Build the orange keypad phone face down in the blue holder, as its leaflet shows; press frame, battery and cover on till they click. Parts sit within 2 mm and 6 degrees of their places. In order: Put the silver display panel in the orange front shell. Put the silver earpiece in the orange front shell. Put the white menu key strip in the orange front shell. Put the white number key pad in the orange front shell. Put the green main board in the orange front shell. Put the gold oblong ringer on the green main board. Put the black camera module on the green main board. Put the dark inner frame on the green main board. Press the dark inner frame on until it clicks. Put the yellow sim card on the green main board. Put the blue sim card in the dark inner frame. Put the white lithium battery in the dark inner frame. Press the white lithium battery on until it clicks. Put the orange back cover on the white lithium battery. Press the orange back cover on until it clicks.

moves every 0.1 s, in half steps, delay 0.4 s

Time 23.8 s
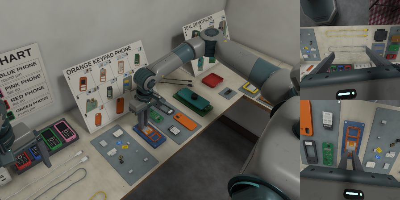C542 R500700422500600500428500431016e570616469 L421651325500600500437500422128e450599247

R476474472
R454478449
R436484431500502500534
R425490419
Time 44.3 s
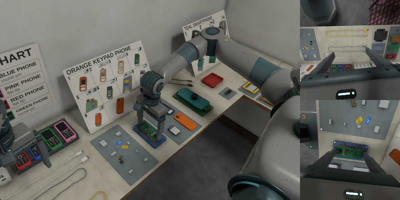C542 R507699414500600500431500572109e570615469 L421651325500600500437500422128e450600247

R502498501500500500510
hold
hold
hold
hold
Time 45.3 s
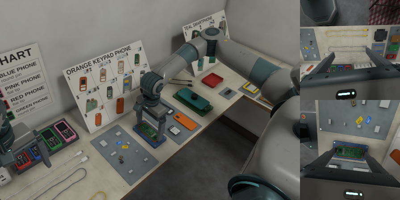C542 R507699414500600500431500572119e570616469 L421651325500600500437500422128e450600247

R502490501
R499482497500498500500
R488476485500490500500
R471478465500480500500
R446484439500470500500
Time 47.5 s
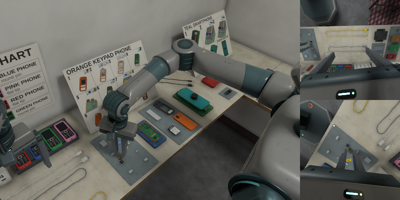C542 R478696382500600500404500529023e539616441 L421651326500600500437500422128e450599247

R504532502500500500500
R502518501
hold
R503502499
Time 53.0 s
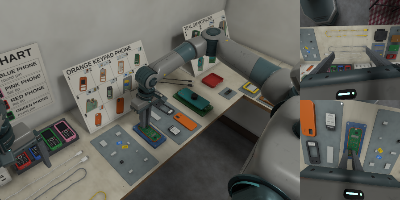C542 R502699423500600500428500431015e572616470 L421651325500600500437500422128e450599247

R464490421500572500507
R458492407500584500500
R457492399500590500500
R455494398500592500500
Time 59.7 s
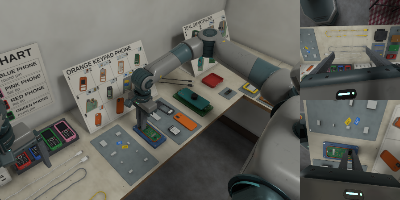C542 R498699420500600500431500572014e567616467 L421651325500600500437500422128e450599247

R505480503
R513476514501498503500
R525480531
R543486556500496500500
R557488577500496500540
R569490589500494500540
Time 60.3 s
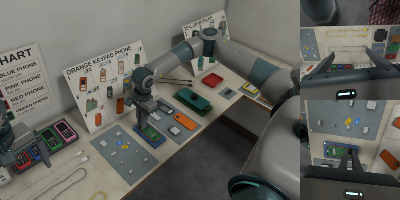C542 R499698420500600500431500572014e568615467 L421651325500600500437500422128e450599247

R573492594500494500540
R575494595500496500540
R572496596500496500540e592498531
R571498593500496500537e592494527
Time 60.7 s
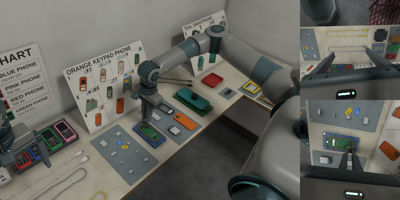C542 R505695429500600500429500571029e575614472 L421651326500600500437500422128e450599247

R565502587501494498500
R555506569
R540508550501496498500
R524506528500498500500
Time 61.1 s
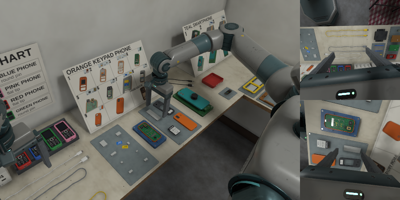C542 R517695445499600500427500569109e592614479 L421651326500600500437500422128e450599247

R513504514
hold
hold
hold
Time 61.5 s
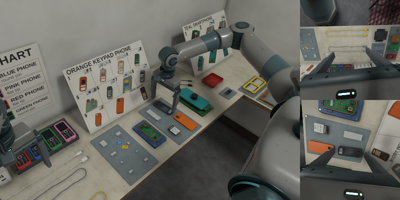C542 R525696456500600500426500567120e604614482 L421651326500600500437500422128e450599247

R502510501
R502524501
R502534501
R502538501
R502528501
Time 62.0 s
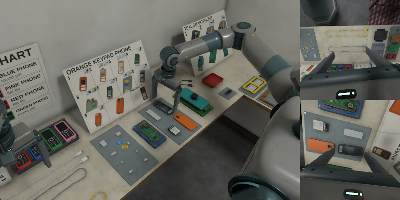C542 R526696457500600500425500567120e606614482 L421651326500600500437500422128e450599247

R503518499
hold
hold
hold
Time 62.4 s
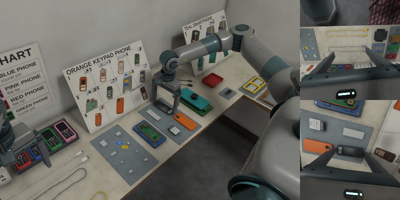C542 R526702457500600500425500567120e606617482 L421651326500600500437500422128e450599247

R500498500500500500488
hold
hold
R503498499500500500492
hold
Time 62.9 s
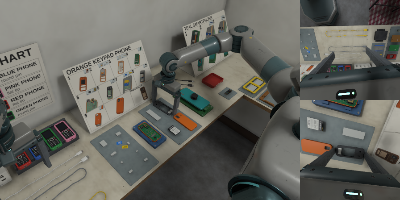C542 R526703457500600500425500567120e605618482 L421651326500600500437500422128e450599247

R503494499
R503490499
R503482499
R502474496
R495468484
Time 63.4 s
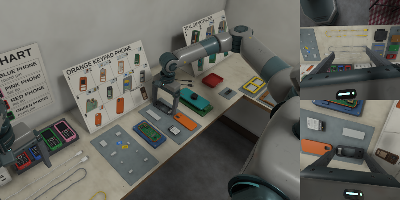C542 R525703457500600500425500567113e605618482 L421651326500600500437500422128e450599247

R487464464500502500500
R475468435500504500500
R464474412500504500500e434482484
R458482398500504500500
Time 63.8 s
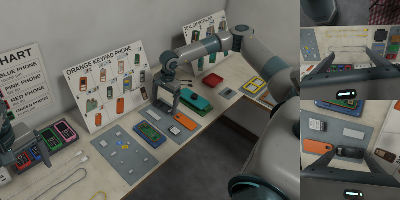C542 R525701457500600500425500567113e605617482 L421651326500600500437500422128e450599247

R456488392500504500500
R456492389500504500500
R456494389500506500500
R457498390
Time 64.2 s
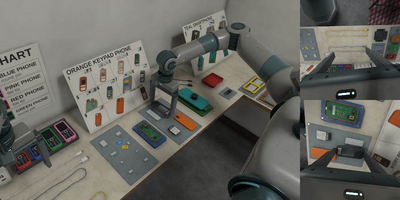C542 R521696446500600500427500568113e600614481 L421651326500600500437500422128e450600247

R460502398497506501500
R468506418
R478508442497504501500
R489506465
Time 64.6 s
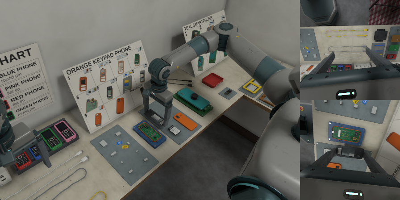C542 R513695429500600501429500570113e585613476 L421651326500600500437500422128e450600247

hold
hold
hold
hold
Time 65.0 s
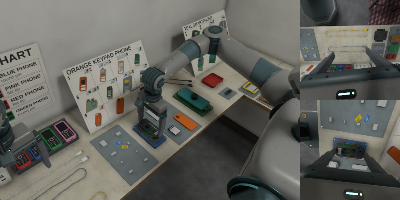C542 R508696416500600500430500572113e573614470 L421651325500600500437500422128e450600247

R502504501
R502508501502500501500
R502510501
R503510499
R503508499
R503506499
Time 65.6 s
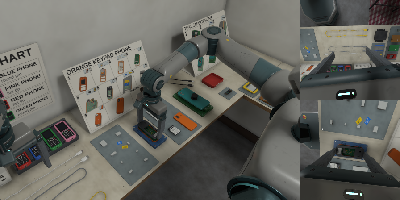C542 R507696414500600499431500572113e571615469 L421651326500600500437500422128e450600247

hold
hold
hold
R503500499500500500510
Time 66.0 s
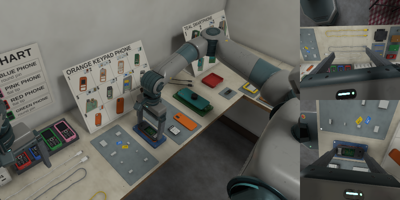C542 R507698414500600500431500572113e571616469 L421651325500600500437500422128e450600247

R503498499500500500503
hold
hold
R502498501
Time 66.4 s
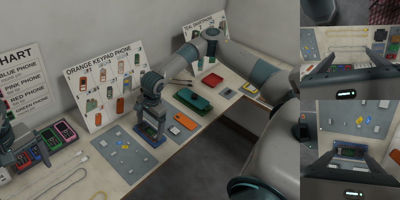C542 R507699414500600500431500572113e571616469 L421651325500600500437500422128e450600247

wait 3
R503494499
R503490499
R503486499
R504486502500500500460
R504488502500500500460
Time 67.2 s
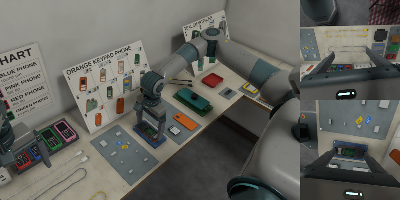C542 R507699414500600500431500572116e571616469 L421651325500600500437500422128e450600247

R502490501500500500460
R502496501500500500489
R502504501
R503508499
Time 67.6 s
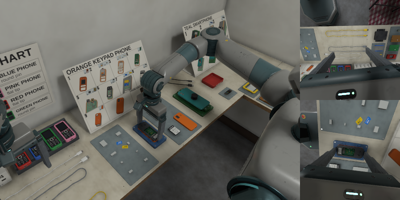C542 R507697414500600500431500572116e571615469 L421651325500600500437500422128e450600247

R503512499
R503514499
R502516501
R502518501
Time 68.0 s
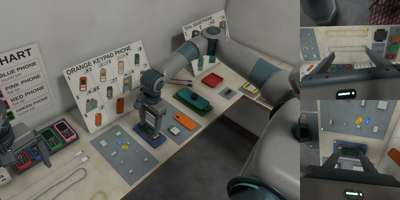C542 R507697414500600500431500572075e571615469 L421651325500600500437500422128e450600247

R502522501
R502524501
R502526501
hold
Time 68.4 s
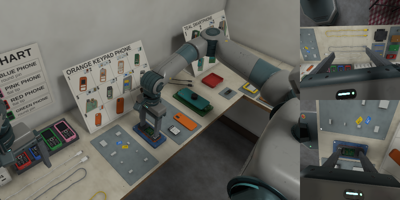C542 R507698414500600500431500572075e571616469 L421651325500600500437500422128e450600247

hold
R502520501
R502512501
R502498501
R501486498499498502500
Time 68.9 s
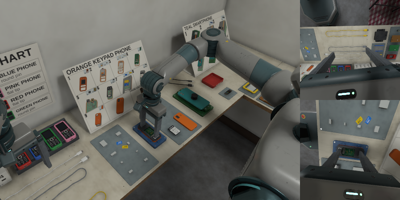C542 R507699414500600500431500572075e571617469 L422651325500600500437500422128e450600247

R489480490499486502500
R477478479499472502500
R455480461500452500500
R437486447500436500460
R425490437500426500500
